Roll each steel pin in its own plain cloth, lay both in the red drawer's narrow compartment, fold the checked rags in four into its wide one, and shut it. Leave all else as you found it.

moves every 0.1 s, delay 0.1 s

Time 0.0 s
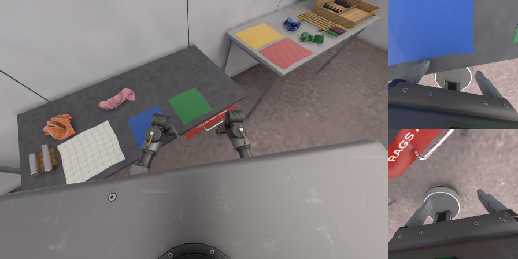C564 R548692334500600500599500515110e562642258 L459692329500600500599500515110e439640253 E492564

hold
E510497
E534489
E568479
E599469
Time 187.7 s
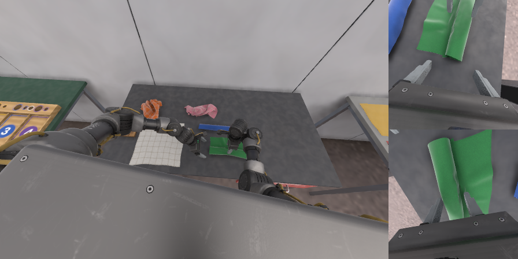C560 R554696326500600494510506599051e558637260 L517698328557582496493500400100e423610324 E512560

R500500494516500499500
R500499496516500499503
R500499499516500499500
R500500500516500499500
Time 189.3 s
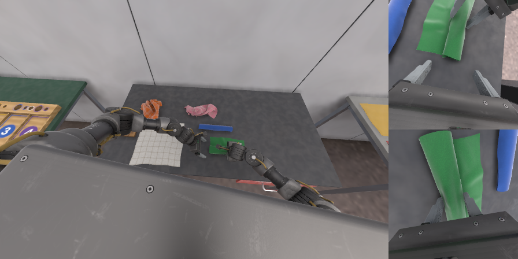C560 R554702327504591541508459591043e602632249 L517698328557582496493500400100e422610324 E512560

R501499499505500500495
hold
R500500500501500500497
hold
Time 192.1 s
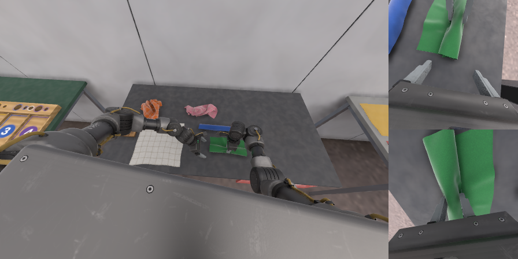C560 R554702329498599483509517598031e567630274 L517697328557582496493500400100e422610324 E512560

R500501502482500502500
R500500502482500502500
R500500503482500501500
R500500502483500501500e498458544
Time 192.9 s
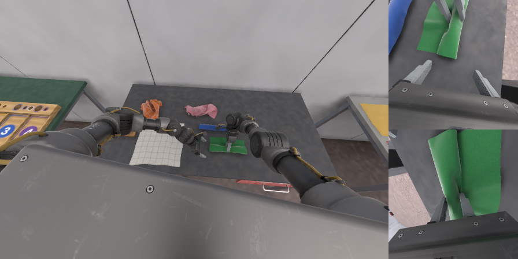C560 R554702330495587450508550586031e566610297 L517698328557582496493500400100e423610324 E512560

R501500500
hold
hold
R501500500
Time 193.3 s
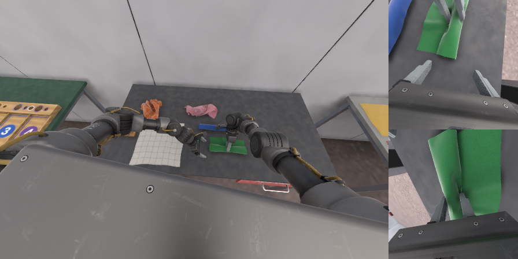C560 R554702330495587450508550586031e566610297 L517698328557582496493500400100e423610324 E512560

hold
R501500500500500499515
R500500500500500499505e499503498
Re499504497
R500500500
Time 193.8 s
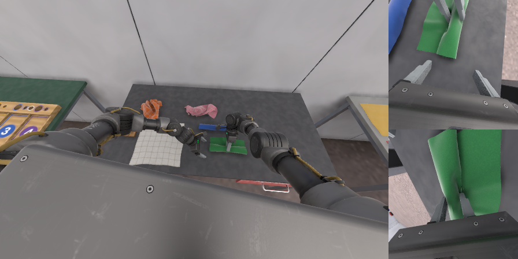C560 R554702330496587450508550586031e566611297 L517698328557582496493500400100e422610324 E512560

hold
hold
hold
hold
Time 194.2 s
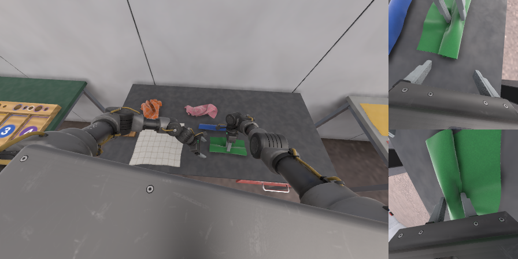C560 R554702330496587450508550586036e566611297 L517697328557582496493500400100e422610324 E512560

hold
hold
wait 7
R500500501501500500503
R500500502507500500500
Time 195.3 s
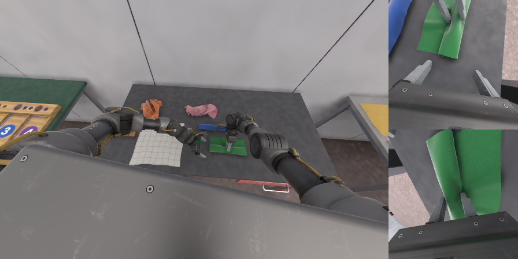C560 R554702330496587451508550586036e566611297 L517697328557582496493500400100e422610324 E512560

R500501502514500499506
R501502501518500499500
R502501500519500498500
R501501500519500498500
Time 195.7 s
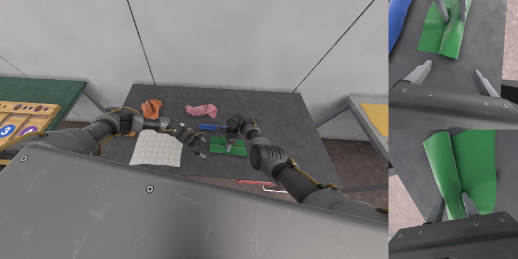C560 R554702331497595470509530595042e567623284 L517697328557582496493500400100e422610324 E512560

R501501500519500498500
R501501501518500499500
R501501501518500499500
R501500501518500498500
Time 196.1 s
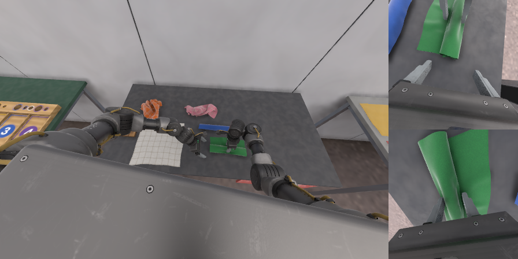C560 R555702331500600494509506599042e570633269 L517697328557582496493500400100e422610324 E512560

R500500500518500498500
R499499501518500499500
R500499501518500499500
R500498501518500499500
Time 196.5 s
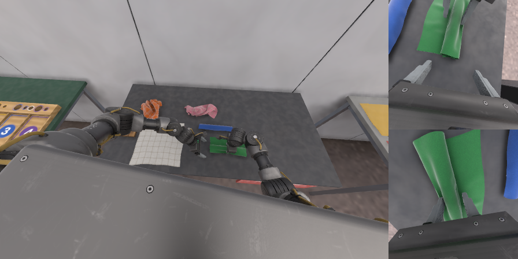C560 R554702331502598518509482598042e582636257 L517697328557582496493500400100e422610324 E512560

R500499500518500499500
R499499500516500499500
R500500499513500499497
R499499500511500500500
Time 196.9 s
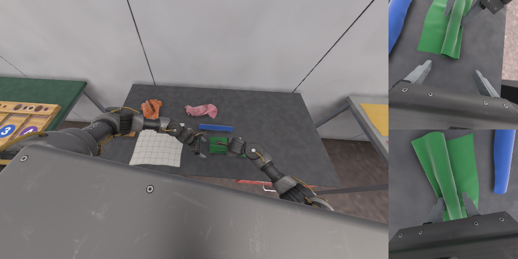C560 R554702331504592538509462592042e597634252 L517697328557582496493500400100e422610324 E512560

R500500499510499500500
R500500500507500500500
hold
hold
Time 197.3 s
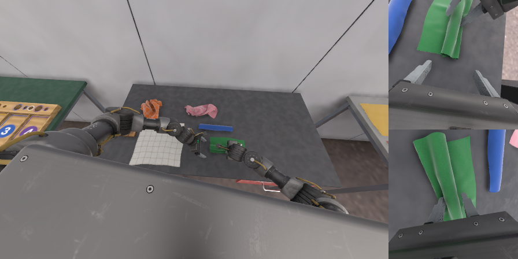C560 R554702331504588547509453588039e603631251 L517697328557582496493500400100e422610324 E512560

hold
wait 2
R500500499500500500494
R500501498
R500501498500500500494
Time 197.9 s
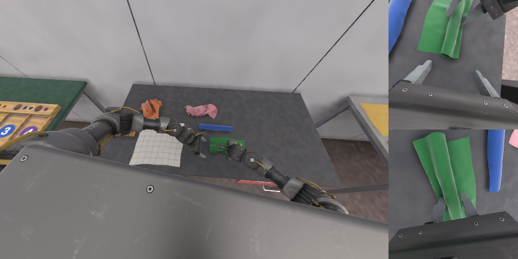C560 R554702331504588547509453588033e603631251 L517697328557582496493500400100e422610324 E512560

R500500499500500500494
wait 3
R500500500500500500494
hold
hold
R500500502494500500500
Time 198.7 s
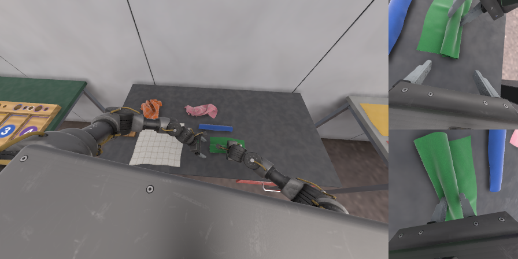C560 R554702330504588546509453588031e603631251 L517697328557582496493500400100e422610324 E512560

R500499503487500501500
R500500503482500501500
R501500503481500501500
R501500502481500501500
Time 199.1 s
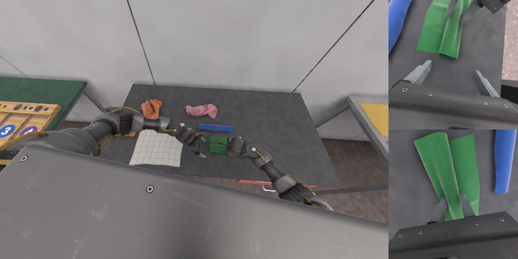C560 R554702331503596527509473596031e589636254 L517697328557582496493500400100e422610324 E512560

R501500502482500502500
R501500501482500502500
R501500501482500501500
R500500501481500501500
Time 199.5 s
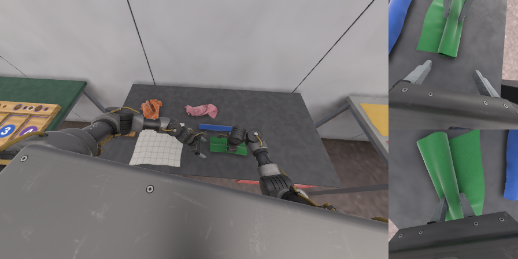C560 R555702332500600503510497599031e574634266 L517698328557582496493500400100e422610324 E512560

R499500502481500501500
R499500502481500502500
R499500502482500502500
R499500502482500502500
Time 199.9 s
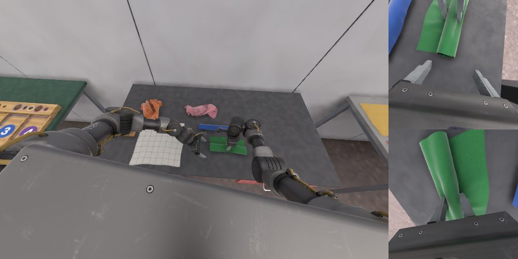C560 R554702333498597477510523597031e569624283 L517698328557582496494500400100e422610324 E512560

R500500502482500502500
R500500502485500501500
R501500502489500501500e490472525
R501501503491500500500e485484513
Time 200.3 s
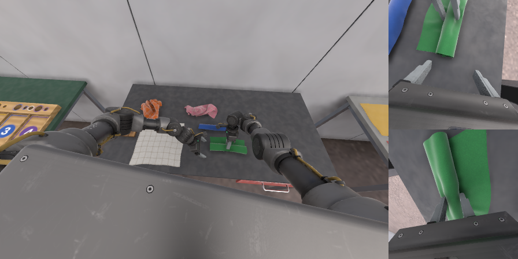C560 R554702334496590457509543590031e567609298 L517698328557582496494500400100e422610323 E512560

R501500500492500500500
R500499499495499500500
hold
hold
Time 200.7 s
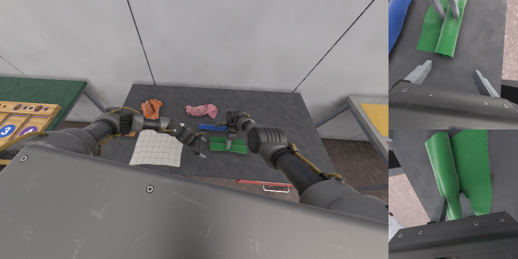C560 R554702334495587450508550586031e563607300 L517698328557582496493500400100e422610323 E512560

hold
hold
hold
hold
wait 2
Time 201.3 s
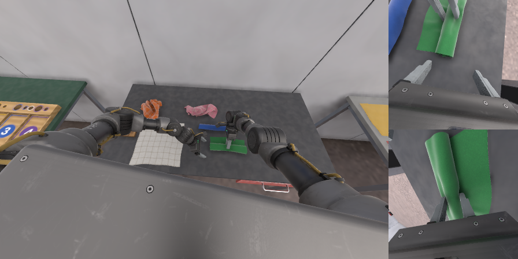C560 R554702334495587451508550586031e563607300 L517698328557582496493500400100e422610324 E512560

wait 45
R500500500500500500515
R500500500500500500505
Re497503497
hold
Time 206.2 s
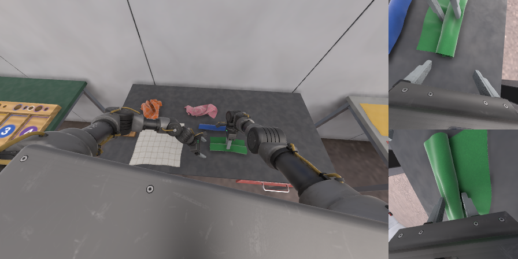C560 R554702334495587451508550586036e562607300 L517698328557582496493500400100e422610324 E512560

hold
hold
hold
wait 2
R500500501
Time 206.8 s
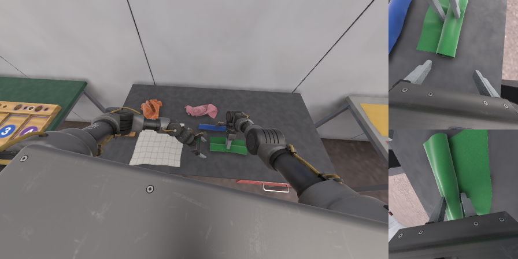C560 R554702334495587450508550586036e562608299 L517698328557582496493500400100e422610324 E512560

hold
hold
hold
hold
hold
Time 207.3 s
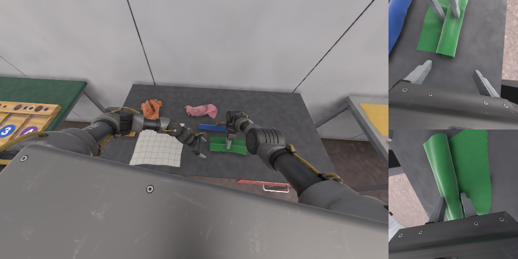C560 R554702334495587451508550586036e562608300 L517698328557582496493500400100e422610324 E512560

hold
R500500500
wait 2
R499501502504501500503
R499501502509501499500
R502501500512500499506e512538466
R502501499514500499500
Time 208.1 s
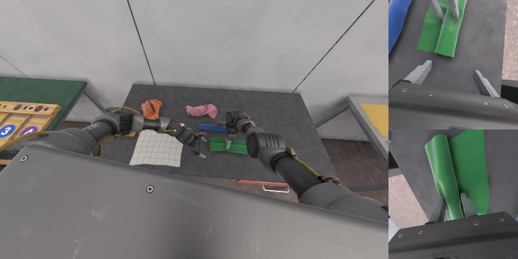C560 R554702335496590457509543590042e565617291 L517698328557582496493500400100e423610323 E512560

R502501500517500499500
R500501500518500498500
R500501499518500498500
R500501500518500498500
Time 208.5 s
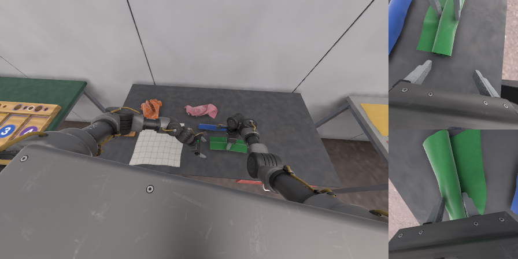C560 R555702335498598478510522597042e565629276 L517698328557582496493500400100e422610324 E512560

R500501500518500499500
R500500500518500499500
R500500500518500499500
R500499501518500498500
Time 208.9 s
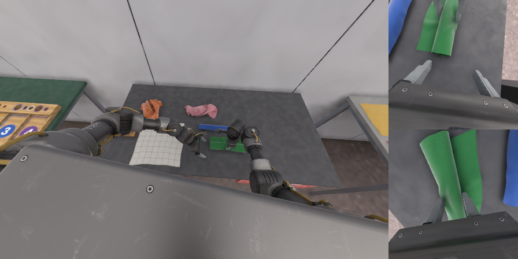C560 R554702335501600502510498600042e570636262 L517698328557582496493500400100e422610324 E512560

R500499501518500498500
R499499500518500499500
R500499500518500499500
R500499500516499499500
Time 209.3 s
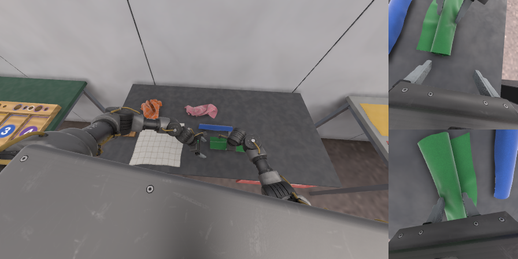C560 R554702336503597526509474596042e585637253 L517698328557582496493500400100e422610324 E512560

R500499499513499499497
R500500499511500500500
R500500499511500500500
hold
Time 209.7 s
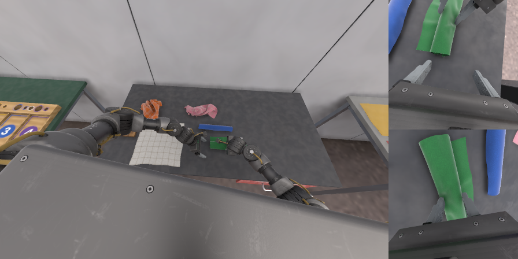C560 R554702335504591542509458590039e595635250 L517698328557582496493500400100e422610324 E512560

R500500499504500499500
hold
R500500500500500500500
hold
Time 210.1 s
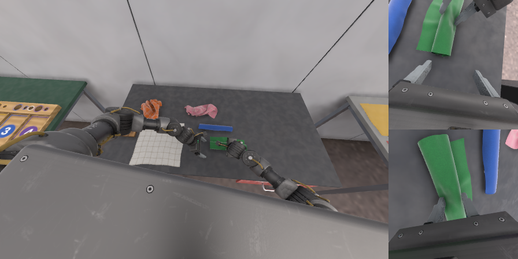C560 R554702335505588547508453588039e597634249 L517698328557582496493500400100e422610324 E512560

R500500500
hold
hold
hold
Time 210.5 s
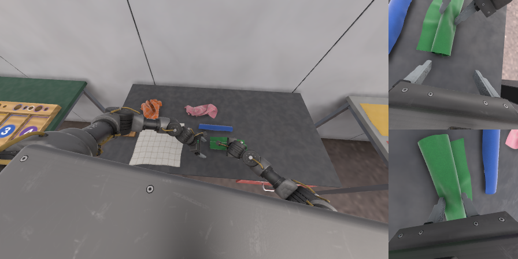C560 R554702335504588547509453588039e597634249 L517698328557582496493500400100e422610324 E512560

hold
R500500499
hold
hold
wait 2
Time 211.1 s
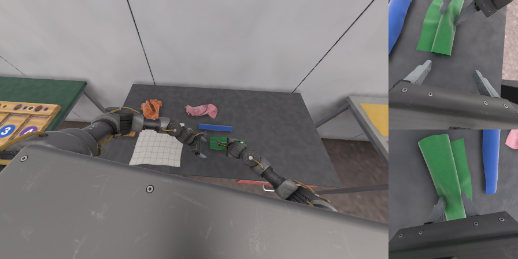C560 R554702335504588547509453588039e597634249 L517698328557582496493500400100e422610324 E512560

hold
hold
R500501499500500500494
R500501498
hold
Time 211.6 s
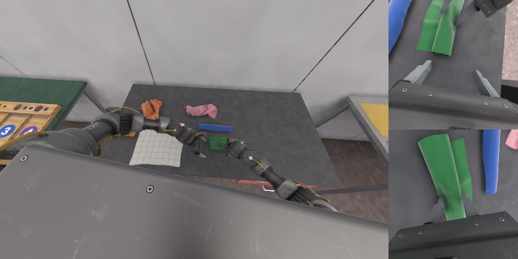C560 R554702335504588547509453588035e597634249 L517698328557582496493500400100e422610324 E512560

R500502498500500500494
R500500500500500500500
R500500500500500500494
hold
hold
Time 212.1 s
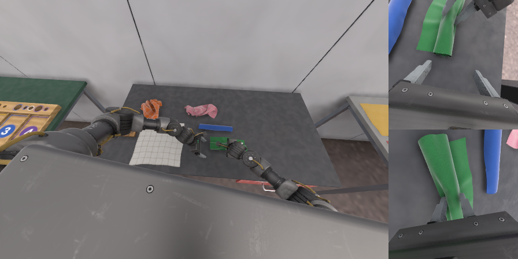C560 R554702334504588547508453588031e598634249 L517698328557582496493500400100e422610324 E512560

hold
R500500502494500500500
R500500503487500501500
R500500503483500501500
R500500502483500501500
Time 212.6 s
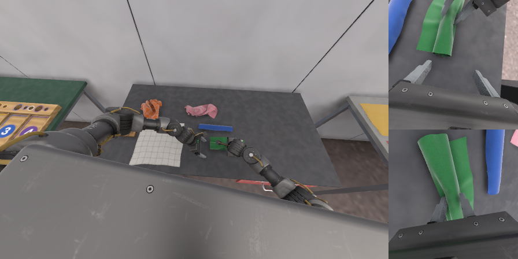C560 R554702335503593537509463592031e589636251 L517698328557582496493500400100e422610324 E512560

R500500502483500501500
R500500501483500502500
R500500501483500502500
R500500501483500501500
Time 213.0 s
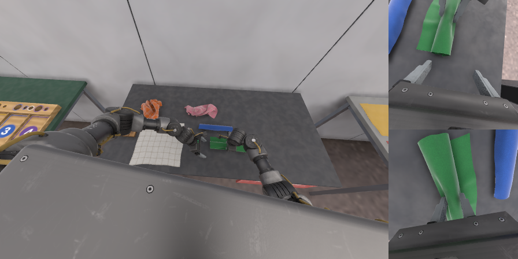C560 R555702336501599515509485598031e575636260 L517698328557582496493500400100e422610324 E512560

R500500501483500501500
R500500501483500501500
R500500501483500502500
R500500501483500501500
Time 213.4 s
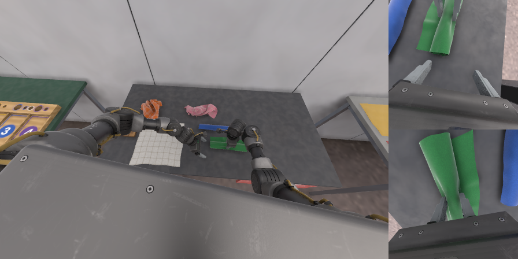C560 R555702336499600492509508599031e567630274 L517698328557582496494500400100e422610324 E512560

R500500502483500501500
R500500502483500501500
R500500502483500502500
R500500502484500502500
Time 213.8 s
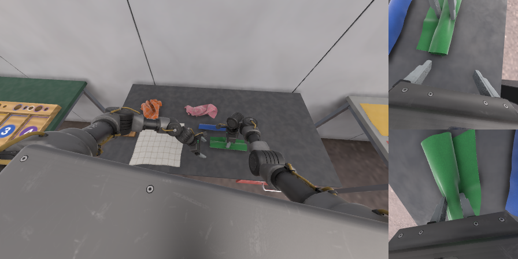C560 R554702337497595469509531595031e567617291 L517698328557582496494500400100e422610324 E512560

R500499500490500501500
R501499499496500499500
hold
hold
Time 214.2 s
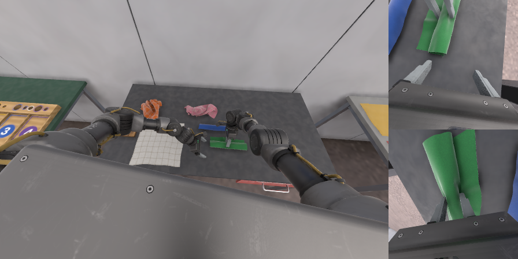C560 R554702337496591458508542590031e565608299 L517698327557582496493500400100e423610323 E512560

hold
hold
hold
R500499501
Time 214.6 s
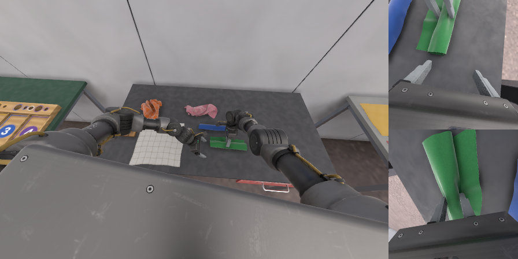C560 R554702337496591458509542590031e565608299 L517698328557582496493500400100e422610324 E512560

hold
hold
hold
hold
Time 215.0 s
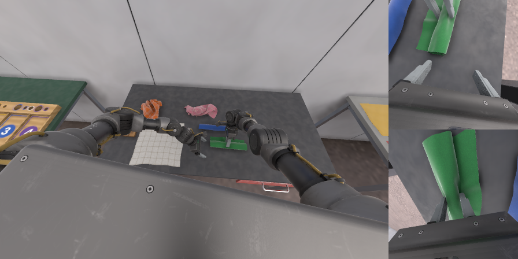C560 R554702337496591458509542590031e565608299 L517698328557582496493500400100e422610324 E512560

R500499501500500500515
R500498501500500500505e500504497
Re500505496
hold
hold
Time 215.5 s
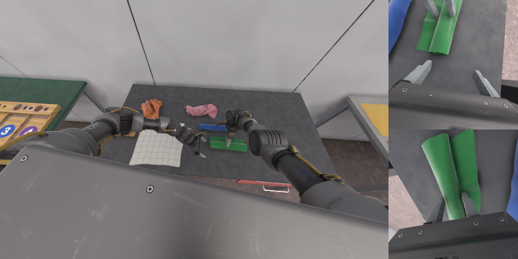C560 R554701338496591458509542590036e565609299 L517697328557582496493500400100e422610324 E512560

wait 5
R500501499
hold
hold
hold
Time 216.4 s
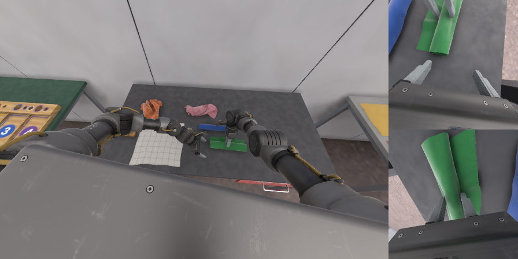C560 R554702338496591458509542590036e565609298 L517697328557582496493500400100e422610324 E512560

R500500501505500500503
R500501501510500499506
R501501500513500499500
R501501501513500499500
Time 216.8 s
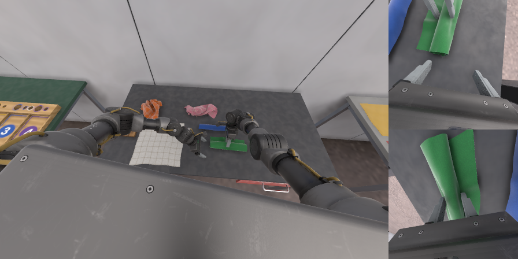C560 R554702338497594465509535593042e567617291 L517698328557582496493500400100e422610323 E512560

R501501501515500499500
R500501501516500499500
R500501500518500499500
R500500501518501499500
